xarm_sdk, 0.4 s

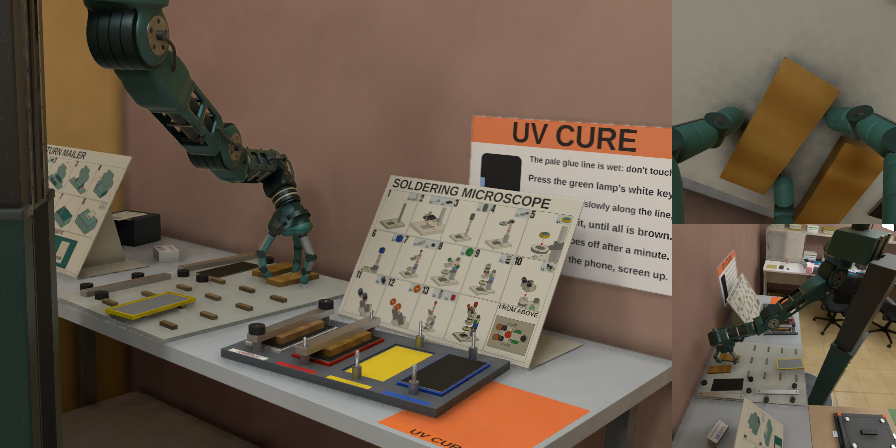R 372 422 23, 0 0 -100, -63 78 0, 76, tips 0 -46 153, 40 23 152, -40 23 152. Base. Camera 237 -1385 467, 13 98 -18, 99 -13 2
arm.set_servo_cartesian([372.0, 421.8, 23.1, 179.8, 0.0, -141.2])
arm.set_gripper_position(436)
arm.move_thumb(0.0, -46.2, 152.7)
arm.move_index(40.1, 23.2, 152.1)
arm.move_middle(-39.9, 23.1, 152.2)
base.move(0.0, 0.0, 0.0)

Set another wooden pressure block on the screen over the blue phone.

arm.set_servo_cartesian([372.0, 421.6, 22.5, 179.9, -0.1, -141.2])
arm.set_gripper_position(267)
arm.move_thumb(0.0, -30.7, 151.8)
arm.move_index(28.7, 16.4, 152.2)
arm.move_middle(-28.9, 16.5, 152.2)
